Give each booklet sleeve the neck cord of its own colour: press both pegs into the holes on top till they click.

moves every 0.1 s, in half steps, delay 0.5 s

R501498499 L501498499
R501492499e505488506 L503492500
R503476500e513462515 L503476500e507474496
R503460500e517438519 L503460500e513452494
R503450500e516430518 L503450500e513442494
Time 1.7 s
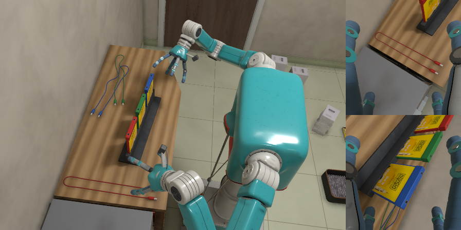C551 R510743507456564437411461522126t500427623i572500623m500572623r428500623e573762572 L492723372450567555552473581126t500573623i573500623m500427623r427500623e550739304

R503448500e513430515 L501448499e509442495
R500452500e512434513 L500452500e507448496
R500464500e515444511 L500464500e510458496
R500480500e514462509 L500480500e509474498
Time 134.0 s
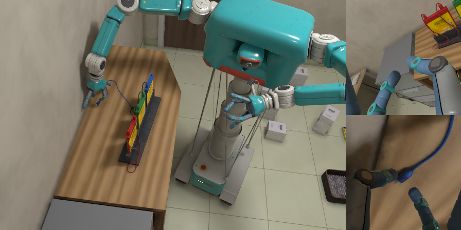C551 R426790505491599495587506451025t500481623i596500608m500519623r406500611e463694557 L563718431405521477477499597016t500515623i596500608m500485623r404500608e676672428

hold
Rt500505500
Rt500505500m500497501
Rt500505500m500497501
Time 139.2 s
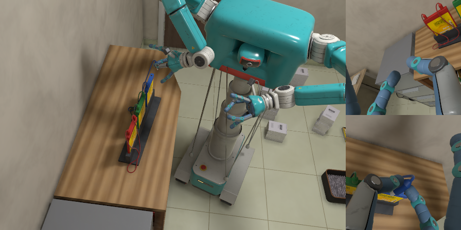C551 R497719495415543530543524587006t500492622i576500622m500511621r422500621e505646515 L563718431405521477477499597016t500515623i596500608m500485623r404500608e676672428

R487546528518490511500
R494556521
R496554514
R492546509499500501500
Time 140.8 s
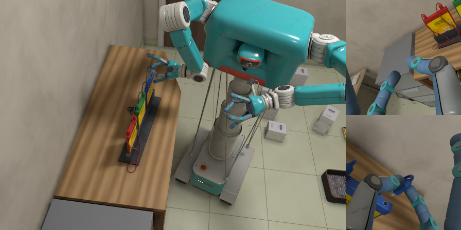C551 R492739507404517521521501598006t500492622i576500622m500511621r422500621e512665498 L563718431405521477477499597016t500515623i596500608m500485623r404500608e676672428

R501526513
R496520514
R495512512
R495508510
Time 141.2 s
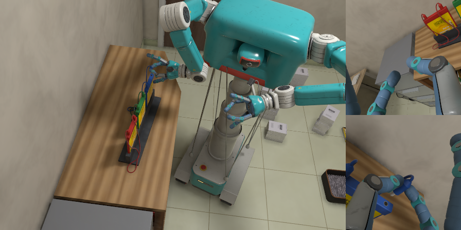C551 R492740507404517521521501598006t500492622i576500622m500511621r422500621e512666497 L563718431405521477477499597016t500515623i596500608m500485623r404500608e676672428

R500508506
R504508502
R504510499
R503512500500502497500
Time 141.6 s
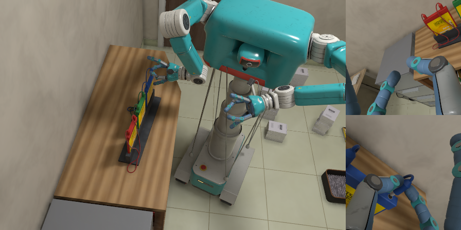C551 R492746510404517520521501598006t500492622i576500622m500511621r422500621e512671495 L563718431405521477477499597016t500515623i596500608m500485623r404500608e676672428

R501514501
R501514501499500496500
R501514501
R500512503
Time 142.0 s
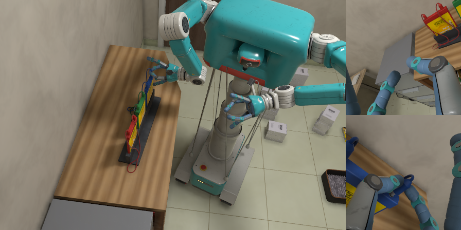C551 R492747510403516520521501598006t500492622i576500622m500511621r422500621e512673494 L563718431405521477477499597016t500515623i596500608m500485623r404500608e676672428

R500506503
R500502503500500497500
R500502503
R500502503500500500500
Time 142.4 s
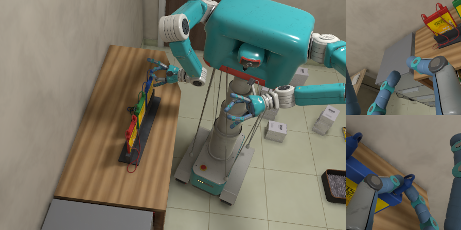C551 R492749510404517521521501598006t500492622i576500622m500511621r422500621e512674494 L564718431405521477477499597016t500515623i596500608m500485623r404500608e676672428

hold
hold
R501500501t500513491m500481488
Rt500499500m500499500
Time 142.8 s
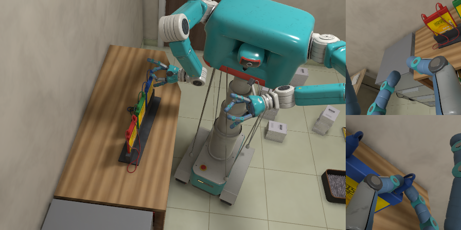C551 R492749510404518521521501598006t500492622i576500622m500511621r422500621e512674494 L563718431405521477477499597016t500515623i596500608m500485623r404500608e676672428

R500498500t500499500m500501500
hold
R499488501500500494500
R498478504501500492500t500502499i520500487m500497499r482500488
R498482504t500510494i517500490m500485492r486500490
R501492504t500518488i508500495m500475483r494500496
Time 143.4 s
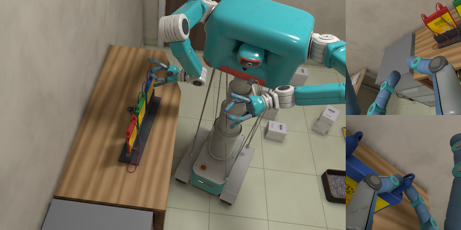C551 R492749510404517521521501598009t500490622i576500622m500512622r422500621e512674494 L563718431405521477477499597016t500515623i596500608m500485623r404500608e676672428

Rt500518487i496500503m500476482r504500503
Rt500516489m500476482r506500504
R501502501499500499500i494500504r506500504
R501508501499500496500i495500503r506500503
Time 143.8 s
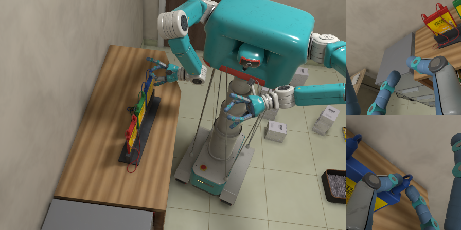C551 R492746510404521521521500598008t500490622i585500617m500512621r413500616e510670496 L563718431405521477477499597016t500515623i596500608m500485623r404500608e676672428

R501514501r506500503
R499518501498500494500i496500502m500476481r506500503
R499522501499500493500i496500502r505500503
R496514504t500511492i496500502m500481486
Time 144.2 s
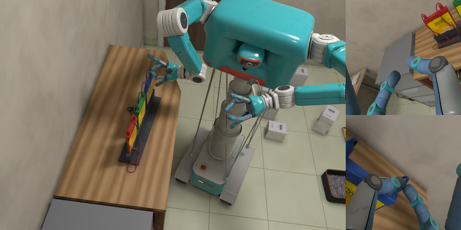C551 R492746510404521521521500598001t500494620i586500616m500509620r414500617e510670496 L563718431405521477477499597016t500515623i596500608m500485623r404500608e676672428

R496508504500502497500i496500502m500482487
R496502504t500491505i517500488m500505506r481500487
hold
R496498504m500504505
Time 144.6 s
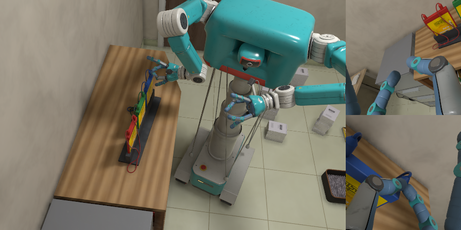C551 R492749510405524520521500598000t500497618i581500620m500505617r422500621e509671496 L564718431405521477477499597016t500515623i596500608m500485623r404500608e676672428

R494490505500500503500m500503504
R494482505500500506500m500502504
R496484504501500504500m500502504
Rm500501503
